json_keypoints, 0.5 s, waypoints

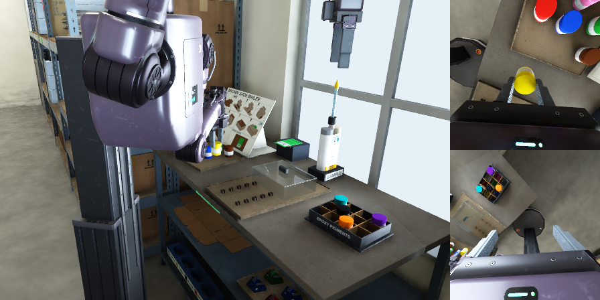R 443 27 541, 0 0 -100, 0 -100 0, 110. L 72 594 133, -1 0 -100, 46 89 0, 41. Base. Camera 325 -746 608, -15 93 -35, 99 16 1
{"right": {"points": [443.5, 27.5, 660.7, 443.2, 92.2, 540.5, 443.3, -37.8, 540.8]}, "left": {"points": [73.2, 593.2, 252.7, 86.5, 620.6, 132.8, 58.5, 566.6, 132.7]}, "base": [0.0, 0.0, 0.000]}

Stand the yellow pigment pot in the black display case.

{"right": {"points": [443.0, 28.0, 660.7, 442.7, 92.8, 540.6, 442.7, -37.2, 540.8]}, "left": {"points": [231.8, 490.3, 253.4, 251.3, 505.7, 133.2, 211.8, 473.7, 133.5]}, "base": [0.1, -0.1, 0.000]}
